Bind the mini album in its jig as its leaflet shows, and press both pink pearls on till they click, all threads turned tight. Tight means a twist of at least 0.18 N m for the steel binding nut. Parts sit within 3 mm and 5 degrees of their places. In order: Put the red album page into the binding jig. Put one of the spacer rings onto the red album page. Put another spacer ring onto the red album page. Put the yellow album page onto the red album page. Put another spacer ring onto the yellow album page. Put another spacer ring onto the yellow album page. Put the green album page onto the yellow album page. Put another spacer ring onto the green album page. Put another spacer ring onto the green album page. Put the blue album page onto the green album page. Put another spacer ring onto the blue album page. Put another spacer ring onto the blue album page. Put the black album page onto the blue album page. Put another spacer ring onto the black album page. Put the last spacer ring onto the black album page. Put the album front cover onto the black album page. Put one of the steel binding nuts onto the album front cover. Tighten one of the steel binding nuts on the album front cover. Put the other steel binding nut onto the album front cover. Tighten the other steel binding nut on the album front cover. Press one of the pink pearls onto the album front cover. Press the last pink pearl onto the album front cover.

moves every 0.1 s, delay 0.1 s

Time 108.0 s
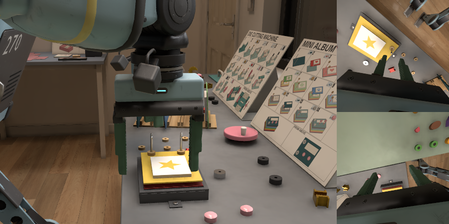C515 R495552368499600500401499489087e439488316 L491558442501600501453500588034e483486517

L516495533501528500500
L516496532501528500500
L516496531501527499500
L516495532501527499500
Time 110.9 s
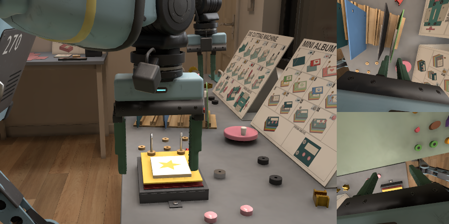C515 R495552368500600500401500489087e439488316 L528550514505600499599495490022e469484565

L501519500500500501500e503506496
L500515500
L500508500
hold
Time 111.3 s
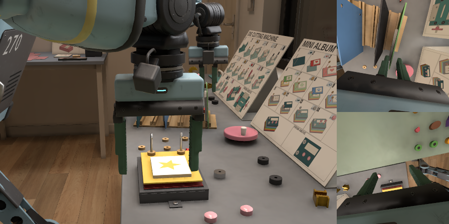C515 R495552368500600500401499489087e439488316 L529558514503600500599497490022e471487563

hold
L500500500500500500478
hold
hold
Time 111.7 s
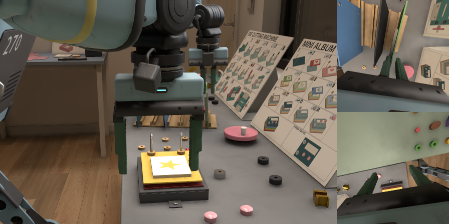C515 R495552368500600500401500489087e439488316 L529559514503600500599497490008e471487563

hold
hold
hold
R500500500500500500503 L500484500
L500466499
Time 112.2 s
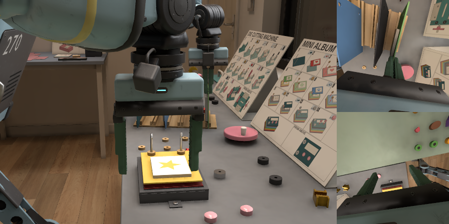C515 R495552368500600500401499489087e439488316 L529559514503600500599497490002e471487563

L500450499
L500444500
L500439500
R500499502 L499442498500499501500e498471495
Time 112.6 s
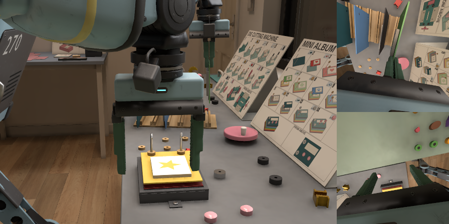C515 R495552368500600500401500489090e439488316 L529536513504600500599496490002e470479564

R498491514500496500500 L494452491497495507500
R495483529500491500500 L489466484493491514500
R494478540500488500500 L486485478490489519500
R493475545500486500500 L484498475488488521500
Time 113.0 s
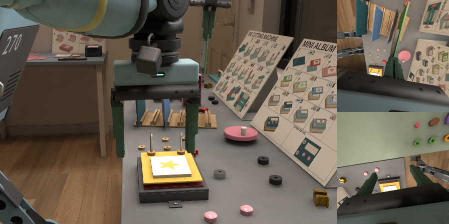C515 R493547376500600500402500481090e442487317 L526518508490599493599510499002e470470560

R493473547501486500500 L484503474488487522500
R492473547501486500500e533486522 L484502474488487522500
R492473547500486500500e535482527 L484501474488487523500
R492473547500486500500e534483529 L485501474488487523500
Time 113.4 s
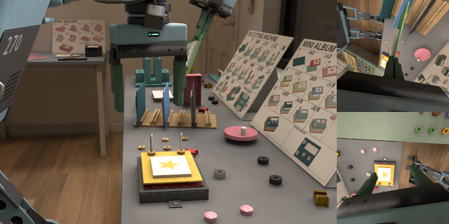C515 R490536397500600500408500460090e456483325 L519518497461588471589544513002e475476554

R492473547501486500500e532483532 L486500473488487522500
R492474546501486501500e530480535 L486501474488486522500
R492474547500486500500 L486499474488486522500
R492473547500486500500 L486499474488487522500
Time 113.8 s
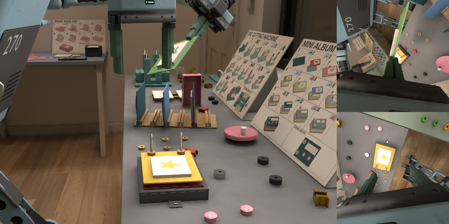C515 R487524417500600500419500441090e471475339 L512518485444564447565573519002e477484552

R492474547501486500500 L488499474488487522500
R493473546501486500500 L489498475488486522500e496523508
R492473546500486500500 L489498475488486522500e493523510
R492474547500486500500 L489498476488487522500
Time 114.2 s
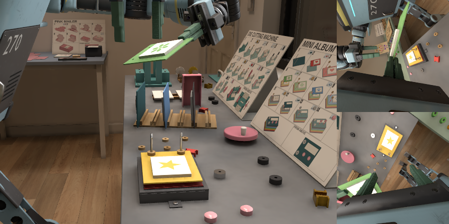C515 R483512437500600500433500425090e481467358 L507517474440532427533593514002e475495555

R494479549500486500500 L490498477488487521500
R497486547501487500500e507489546 L492499479489488519500
R502499537501492500500 L496499487493492512500
R507511525 L498500494497497505500
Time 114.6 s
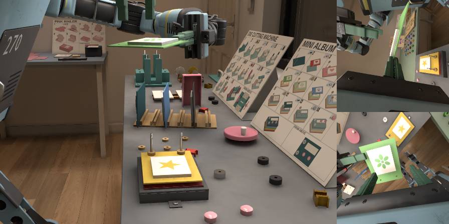C515 R481504458500600500449500414090e486460379 L503517465449502414502600502002e471506559

R506510512
R503504503500500500500
hold
hold
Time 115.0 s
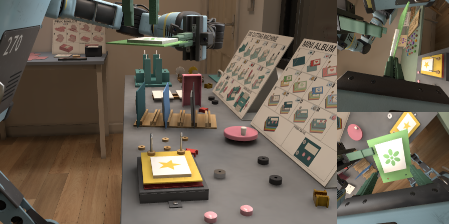C515 R484507463500600500450500413090e488461386 L503517464450500413500600500002e470508559

hold
hold
R498511498501499499500
R496520497
R497521498
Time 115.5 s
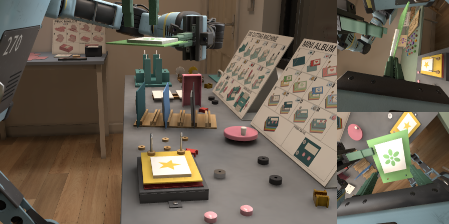C515 R483509462500600501451501413090e488462385 L503517464450500413500600500002e470508559

R499517499
R500510500
R500503500500499500500
hold
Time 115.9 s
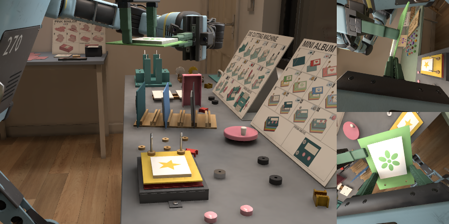C515 R482516462501600501451501413090e489466384 L503517464450501413500600500002e470508559

hold
R500500500500500500460
R500500500500500500460
R500500500500500500460
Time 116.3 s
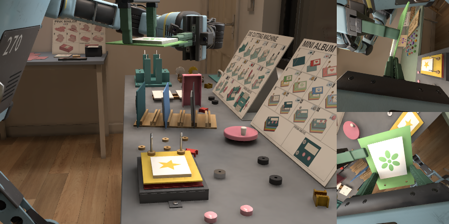C515 R482516462501600501452501412085e489466384 L503517464450501413500600501002e470508559

R500500499500500500460
R500500500500500500490
R500500500500501500490
R500500500500501500490
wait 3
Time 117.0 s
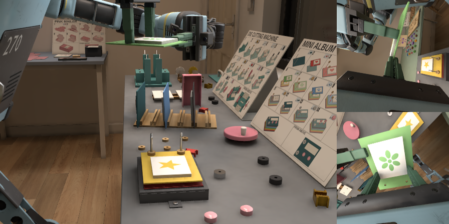C515 R482516462501600501452501413073e489466384 L503517464450501413500600501002e470508559

hold
L500500500500500500520
hold
hold
hold
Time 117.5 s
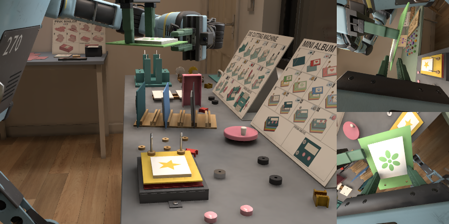C515 R482516462501600501451501413073e489466384 L503517464450501413500600501022e470508559

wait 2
L504500507
L511499520
R501502498500501500500 L516501530501500499500
R502505496500503500500 L517504533504500497500
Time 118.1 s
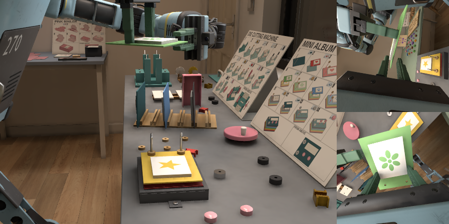C515 R482516462501600501451501413073e489466384 L505517468450501413500600501022e470508560

R505512490500507500500 L513508526510501493500
R509519482500512500500 L505514512517503488500e504476501
R511523477500515500500 L499518503521504485500
R511524477500516500500 L497518501522503484500
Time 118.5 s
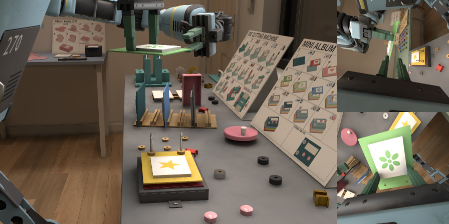C515 R485521457501600501442501419073e489469379 L510520479450518416511598515022e471502561

R511525478500517500500e497510479 L497518503522503484500
R511525478499517500500 L498517505522503484500
R511524477500516500500 L499517504522503484500
R511524476500516500500 L499518504522503484500
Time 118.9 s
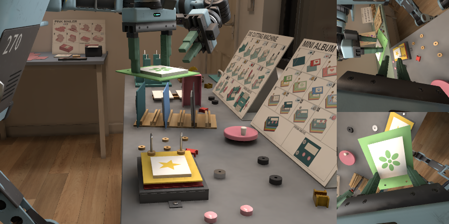C515 R490532447501600500423501436073e488474370 L509528480455556430535583544022e471491562

R511524477500516500500 L499516504522503484500
R511524477500516500500 L499515505522503484500
R511524477500516500500 L500515506522503484500
R511524477500517500500 L500515506522503484500
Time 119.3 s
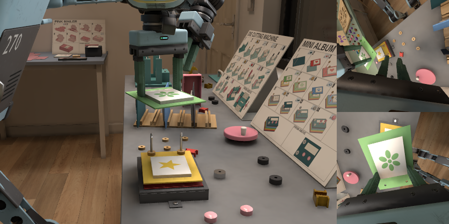C515 R494543437501600500410501457073e485480361 L508536481470584456554554565022e472481561

R511524478499516500500 L500513505522503484500e503472485
R511524478499516500500e493509485 L501512505522503484500e504472480
R510522481500513500500e494507489 L501510505518503487500
R507519487500509500500 L500506503512502491500
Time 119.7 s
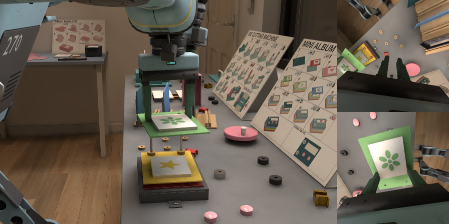C515 R499554428500600500402500480073e482486353 L508542484491599487566515573022e473469554

R503515493500505500500 L499505502507501495500
R501506498 L500501501
L500501501501500500500
hold
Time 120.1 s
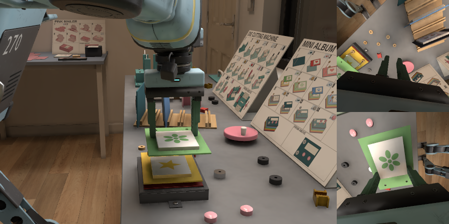C515 R501560424500600500401500489073e481488351 L508544485500600499569500573022e474466550

hold
hold
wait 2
R498501506
R495503512
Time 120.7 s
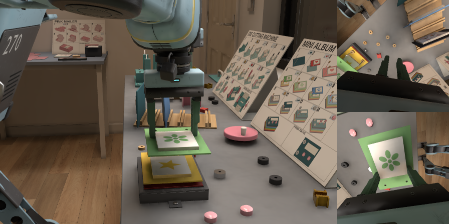C515 R501560424500600500401500489073e481488351 L509544485500600500569500573022e474466550

R494504514
R495503512
R497504507
R499505502
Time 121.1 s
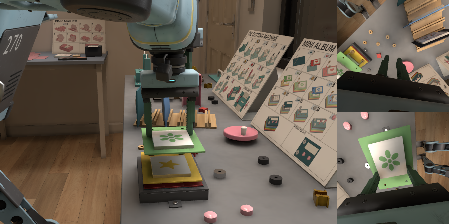C515 R499561429500600500401500489073e483489355 L509544485500600500569500573022e474466550

R500505500
R500507500
R500514500
R500520500
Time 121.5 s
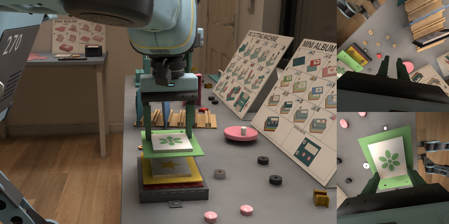C515 R499564430500600500401500489073e483491356 L509544485500600500569500573022e474466550

R500522499
R500519500
R500511500
hold
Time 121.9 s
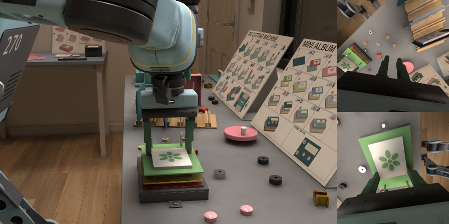C515 R499572430500600500401500489073e484496357 L509544485500600500569500573022e474466550

hold
hold
hold
R500500500500500500514 L500500500500500500512
hold
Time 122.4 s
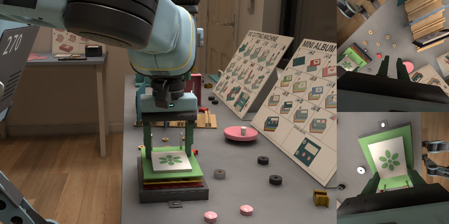C515 R498573430500600500401500489073e484496357 L509544485500600500569500573022e474466550

hold
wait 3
R500497500
R500484500e500489498
R500469499e499482495 L500501499
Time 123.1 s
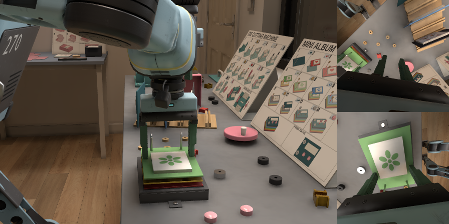C515 R498573430500600500401500489087e483496357 L509544485500600500569500573034e474466550

R501457496e497476492 L497507496500501500500
R501453492e494474487 L494516491500503500500
R502467484 L489529482500506500500
R502486477 L484542475500509500500
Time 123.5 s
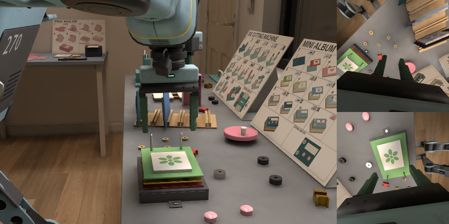C515 R499556428500600500401500489087e482486353 L507547483500600500570500571034e475467549

R503497474 L483547472500510500500
R503499475 L483545474500509500500e511522474
R502500480 L486535479500507500500
R501500487 L491524486500505500500
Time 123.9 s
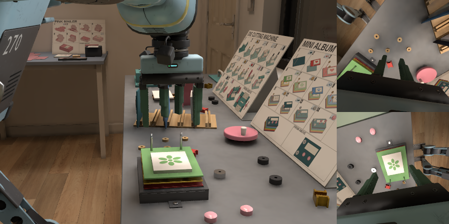C515 R500552417500600500401500489087e476485345 L500566472500600500579500561034e480477538

R500501493 L496513493
hold
R500500500
hold
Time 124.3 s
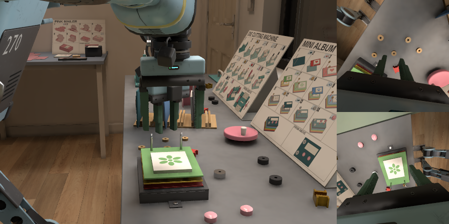C515 R500552414500600500401500489087e474485342 L498573468500600500582500558034e482481534

hold
L501514501500501499500
L501528502
L501531502
L501524501
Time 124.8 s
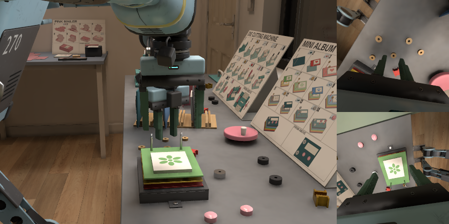C515 R500552414500600500401500489087e474485342 L498579469500600500582500557034e482485533

L500514500
hold
hold
hold
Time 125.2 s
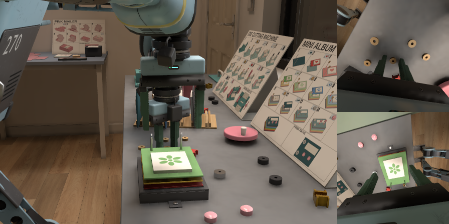C515 R500552414500600500401500489087e474485342 L498586469500600500582500557034e482490532

hold
L500500500500500500466
hold
hold
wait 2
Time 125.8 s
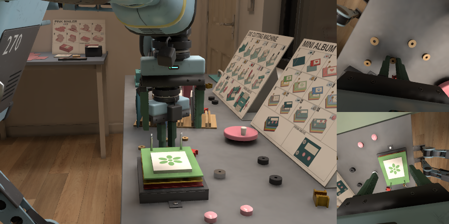C515 R500552414500600500401500489087e474485342 L498586469500600500582500557017e482490532

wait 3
R500491500 L500486500
R500481500 L500471500
R500473497 L501458497500502500500e498472505
R500471491 L502455492500505500500e498471500
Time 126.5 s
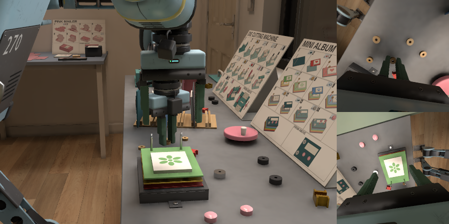C515 R500548414500600500401500489087e474483342 L498580469501600500582499557017e482486533

R503477477 L507461477500512500500
R504487462e475496473 L510474463500519501500
R505495453e470500470 L512485455501523501500
R505498454e471501474 L512492455500523500500
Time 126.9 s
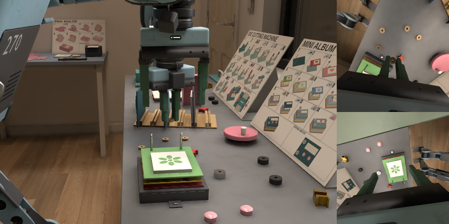C515 R501539404500600500401500489087e467480334 L501563460500600499591500542017e482478528

R504500464 L510496465500518500500
R503499476 L507496477500513500500
R501501488 L504499488
hold
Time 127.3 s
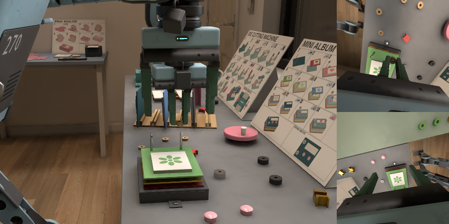C515 R503538388500600500401500489087e457481326 L505561444499600500599501515017e483481513

R500500500
hold
hold
L500500500500501500500
